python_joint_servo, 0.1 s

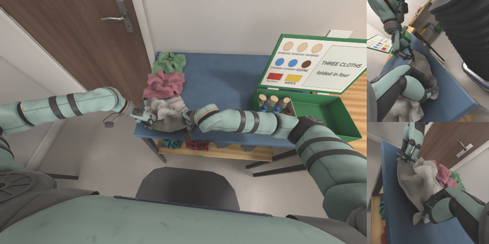R joints 59 33 -69 121 56 -92 86, 386 21 844, -1 -1 -100, 80 60 -2, 0, tips 12 38 102, 18 44 104, 5 45 104. L joints 43 76 -58 120 109 -52 -30, 370 207 831, 0 1 -100, -8 100 1, 0, tips 13 -36 102, 17 -47 104, 4 -49 104. Torso joints 236. Base. Head 6 54. Camera 131 8 1341, 46 6 -88, 10 -99 -1
right.servo_j([1.033, 0.573, -1.212, 2.107, 0.985, -1.612, 1.500])
right.gripper.move(0.000)
right.move_thumb(0.012, 0.038, 0.102)
right.move_index(0.018, 0.044, 0.104)
right.move_middle(0.005, 0.045, 0.104)
left.servo_j([0.756, 1.326, -1.005, 2.090, 1.899, -0.915, -0.530])
left.gripper.move(0.000)
left.move_thumb(0.013, -0.036, 0.102)
left.move_index(0.017, -0.047, 0.104)
left.move_middle(0.004, -0.049, 0.104)
torso.move(0.236)
base.move(0.000, 0.000, 0.000)
head.move(0.101, 0.949)

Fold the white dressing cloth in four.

right.servo_j([1.034, 0.572, -1.212, 2.106, 0.986, -1.613, 1.500])
right.move_thumb(0.016, 0.062, 0.088)
right.move_index(0.016, 0.025, 0.094)
right.move_middle(0.004, 0.037, 0.100)
left.servo_j([0.754, 1.323, -1.007, 2.085, 1.895, -0.915, -0.532])
left.move_thumb(0.015, -0.049, 0.097)
left.move_index(0.017, -0.038, 0.101)
left.move_middle(0.004, -0.044, 0.102)
